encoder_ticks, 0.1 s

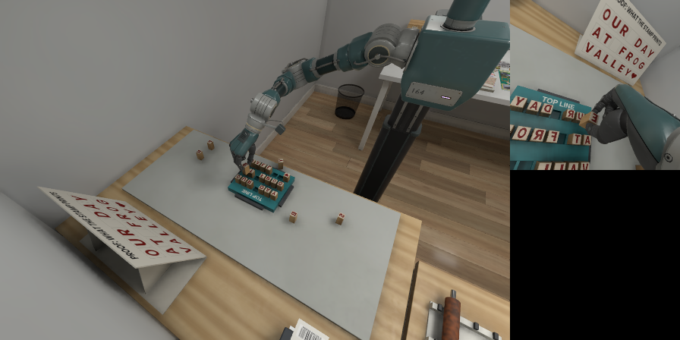R joints -11 60 13 107 44 -65 29, 471 -455 943, 1 -1 -100, 95 -31 1, 6, tips 15 32 124, 16 62 125, 7 44 69, -10 40 61, -21 40 55. Torso joints 766. Base. Camera 947 -89 1572, -56 -38 -74, -52 85 -4
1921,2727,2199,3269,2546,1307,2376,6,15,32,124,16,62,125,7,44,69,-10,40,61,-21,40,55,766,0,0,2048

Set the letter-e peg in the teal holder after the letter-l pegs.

1762,2693,2316,3401,2595,1318,2296,0,16,44,121,17,52,122,7,44,67,-10,41,58,-21,40,54,767,0,0,2048
